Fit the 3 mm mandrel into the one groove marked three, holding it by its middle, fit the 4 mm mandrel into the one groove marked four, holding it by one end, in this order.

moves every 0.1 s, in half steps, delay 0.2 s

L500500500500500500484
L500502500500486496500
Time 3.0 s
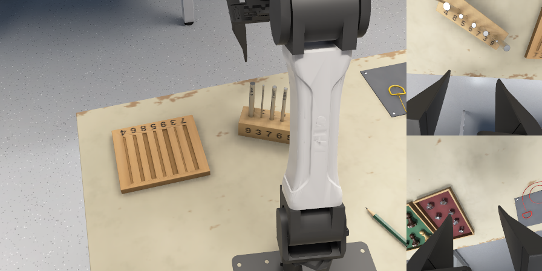C549 R671631405499600498401499490075 L522634411501600497401501489075

L500506500497466488478
L498504502499448482500
L494500506501436478483
L492502506501430474500
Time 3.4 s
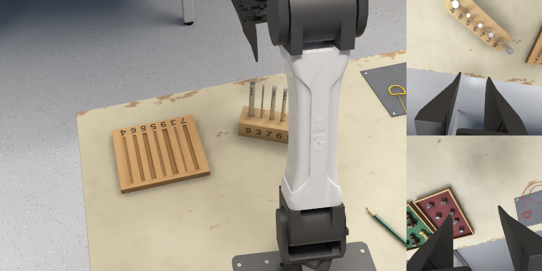C549 R671631405499600498401499490075 L522633412506600497403506476042

L488502503499426472484
L484500501499428472500
L478496501501428474500
L472496501500428472500
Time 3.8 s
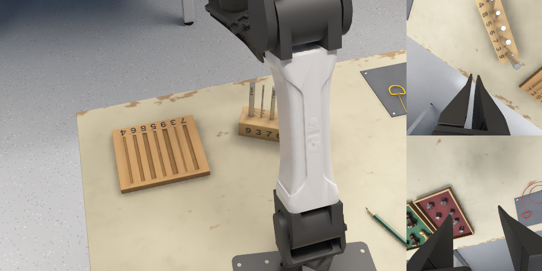C549 R671631405499600498401499490075 L520635413523597502427519434008

L466498498498428470500
L460504492498428468500
L455508482496428468500
L454512468496430468500
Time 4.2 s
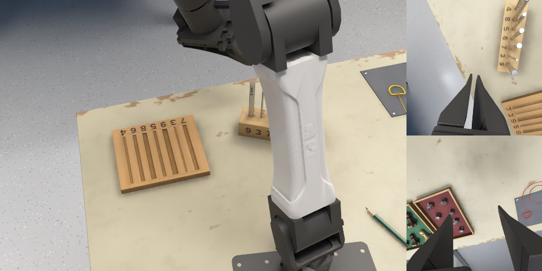C549 R671631405499600498401499490075 L514636413537592515471527408008

L455512454498432466500
L470514433498432464500
L496512416498434462500
L524512417498434460500
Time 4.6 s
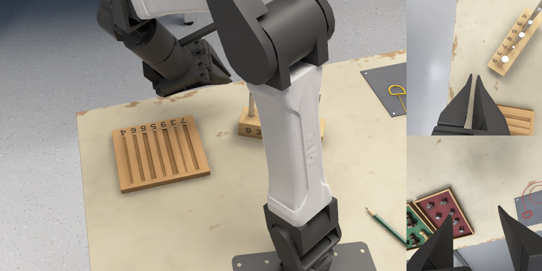C549 R671631405499600498401499490075 L505640406546583532523523406008

L543514434498436460500
L550514461498440460500
L547512487500448462500
L536508506500462470500
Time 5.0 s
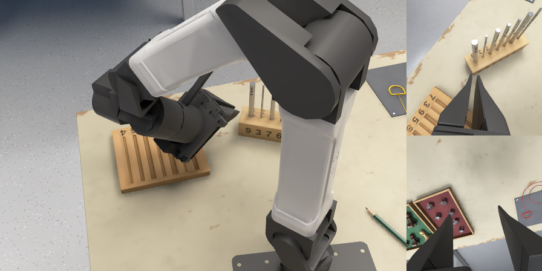C549 R671631405499600498401499490075 L510644391548572551566509425008

L523504511501478482500
L517502511501492490500
L514500507502498496500
L512500503
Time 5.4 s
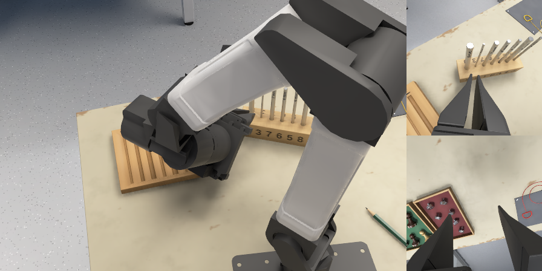C549 R671631405499600498401499490075 L515646392546564561582496443008

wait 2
L504496502
hold
L506500508500500500500
L511508515498500500500
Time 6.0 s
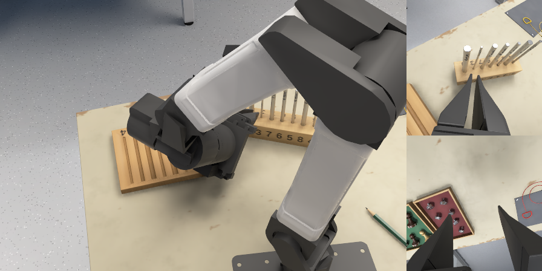C549 R671631405499600498401499490075 L516647393547564561582495443008

L513512517498500502500
L513512515
L513508513498498502500
L511506511
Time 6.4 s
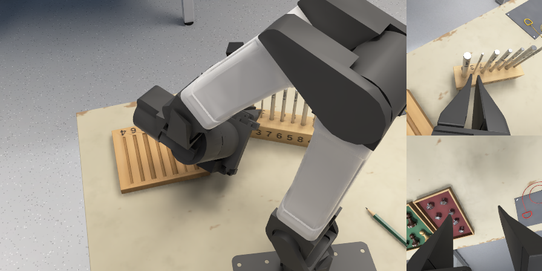C549 R671631405499600498401499490075 L518648396547564561582494443008

L506506508
L504504506
hold
L502504500
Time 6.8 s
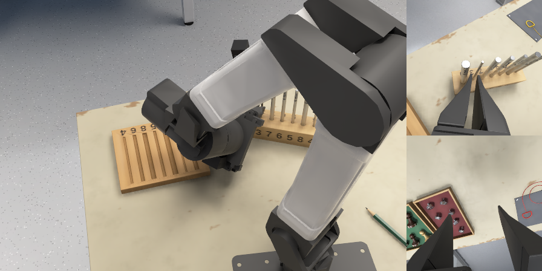C549 R671631405499600498401499490075 L519649398546565561582494443008

hold
hold
L502504498498500502492
hold
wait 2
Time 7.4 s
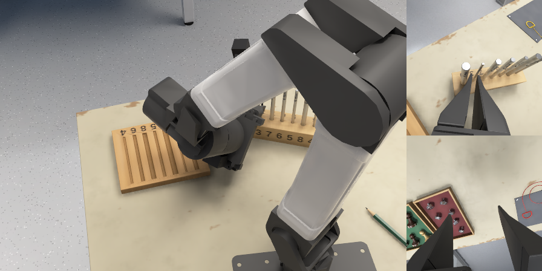C549 R671631405499600498401499490075 L519649398546565561582494443004

L502502500
L502492500498500500500
L502482498
L500472498498500500500
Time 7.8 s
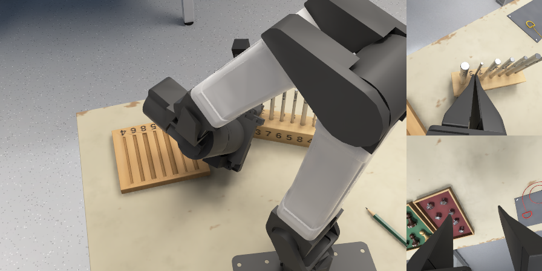C549 R671631405499600498401499490075 L519649398546565560582494443002

L500466500
L500462500
L500462500
L500474500
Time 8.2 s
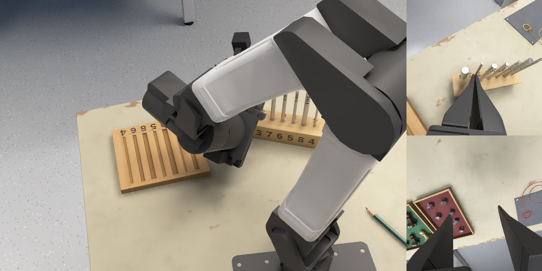C549 R671631405499600498401499490075 L520645398547565560582493444002

hold
hold
hold
L485486487503510512500
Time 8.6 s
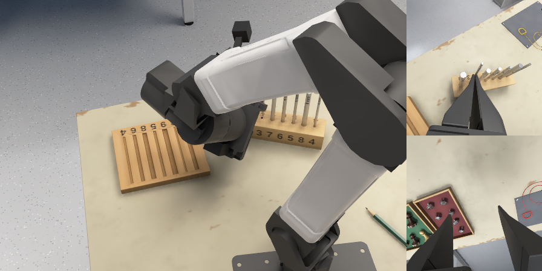C549 R671631405499600498401499490075 L520641397547565560582492444002

L473480473503522522500
L460482468506534536500
L456492468508544544500
L452500471511552550500
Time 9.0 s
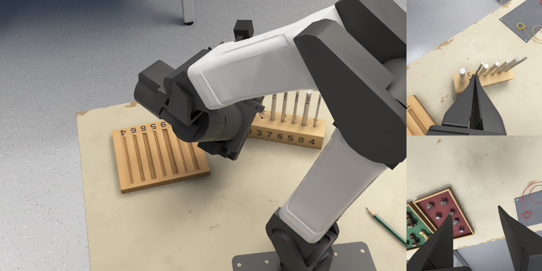C549 R671631405499600498401499490075 L518639395547567558579498438002

L451506479513554555500
L451514489515556559500
L450518497517558561500
L448520497515556561500
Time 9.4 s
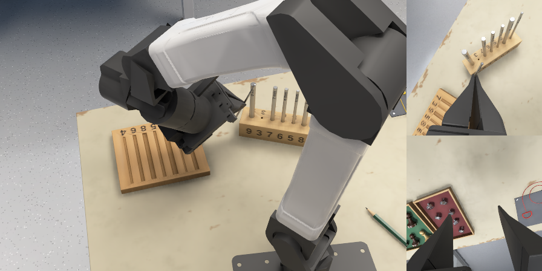C549 R671631405499600498401499490075 L510638389541577548550526417002

L452518499515556563500
L458522498515556561500
L460522498515558561500
L462520498515558561500
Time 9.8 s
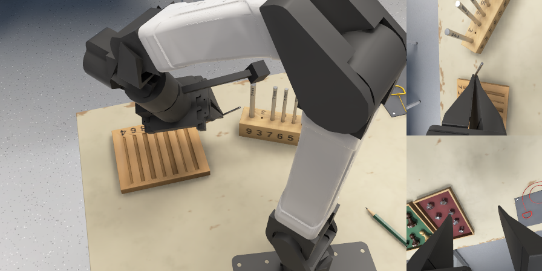C549 R671631405499600498401499490075 L502642387526586544501545411002

L466520498515556561500
L470522498513556559500
L470522498513556559500
L470520498513556557500
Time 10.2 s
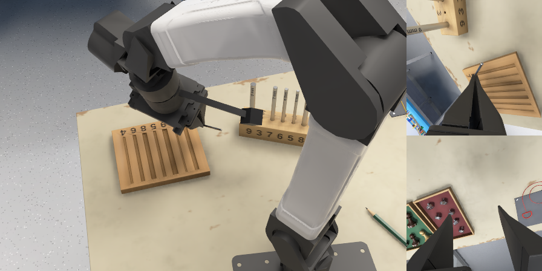C549 R671631405499600498401499490075 L494647387508588546450544425001

L470520498515556557500
L474518499515550553500
L480518499512544545500
L490520499507530528500
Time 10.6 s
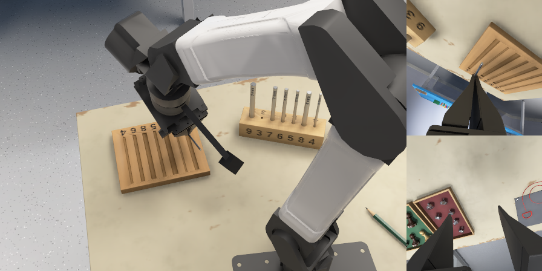C549 R671631405499600498401499490075 L488651387494584554413522455002

L500524498
L504520498
L502514500
L500508500500502500500
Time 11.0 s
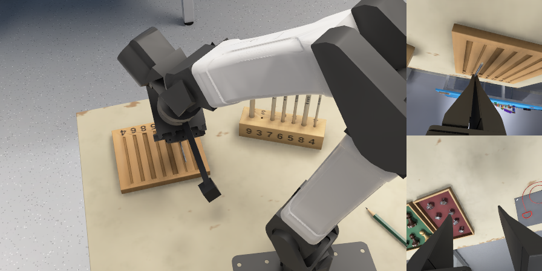C549 R671631405499600498401499490075 L485656386488579560403505475001

hold
hold
L502514500498502502500
L500520500496504504500
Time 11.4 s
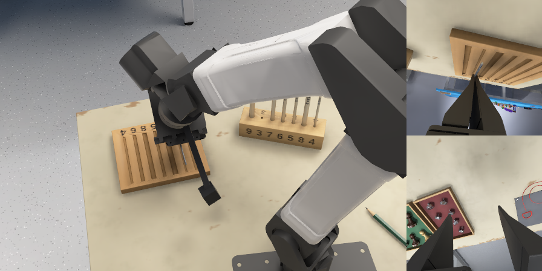C549 R671631405499600498401499490075 L485656386488579560403504475001

L500520498
L502518498
L504518498
L504516498
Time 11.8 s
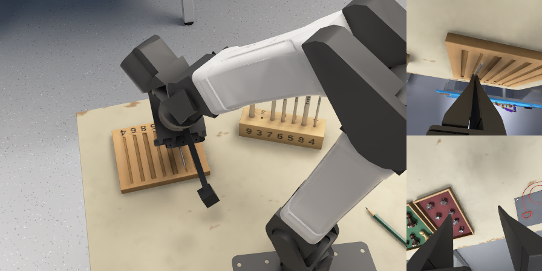C549 R671631405499600498401499490075 L485658386487579560403503476002

L502512498
L500510500
hold
hold
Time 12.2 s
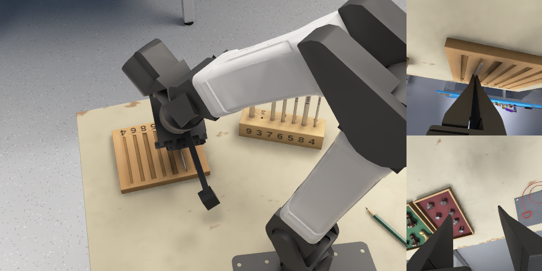C549 R671631405499600498401499490075 L485660386488579560403503476002

hold
L502508498498500500510
L502508498498500500506
hold
hold
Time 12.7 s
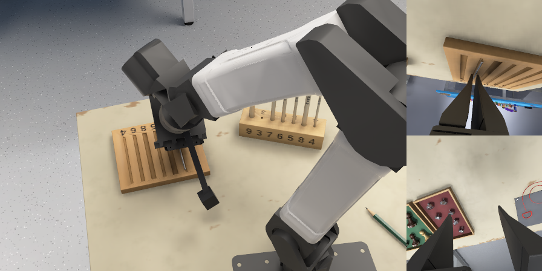C549 R671631405499600498401499490075 L485660387487579560403502476012

hold
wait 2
L502490496496504504500
L504474496495510512506
L515466487487520527500
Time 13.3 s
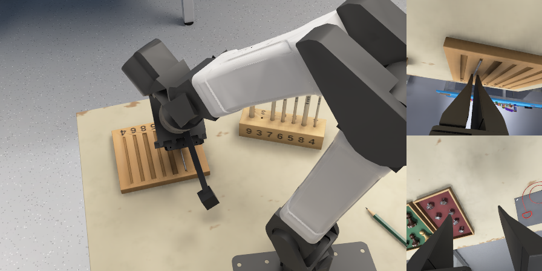C549 R671631405499600498401499490075 L485660387487579560403502476005

L525464483482532543500
L537468476477542555500
L548478465471546560500
L554484461469546560500
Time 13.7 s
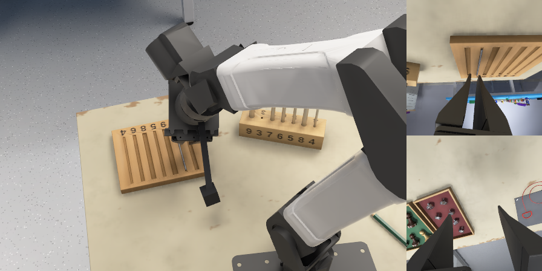C549 R671631405499600498401499490075 L489654384480581555402481493011

L554486463469544562500
L552486467467544562500
L551484471467542562500
L551480477467542566500
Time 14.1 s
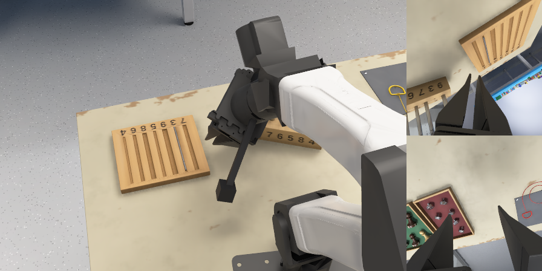C549 R671631405499600498401499490075 L499650379463578550422445528011

L551476483469542566500
L549474487469542566500
L552472493471544566500
L558468505475544563500
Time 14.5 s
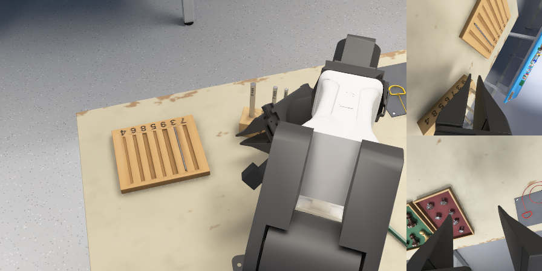C549 R671631405499600498401499490075 L510646376446569549463429560011

L563468511475544563500
L565472515475544561500
L567480516473544560500
L563484517473542560500
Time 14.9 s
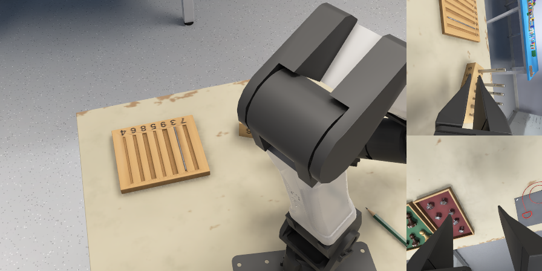C549 R671631405499600498401499490075 L521640377435552556516438576011

L563484519471544560500
L565488523471544560500
L562492529473542558500
L550498531477536551500
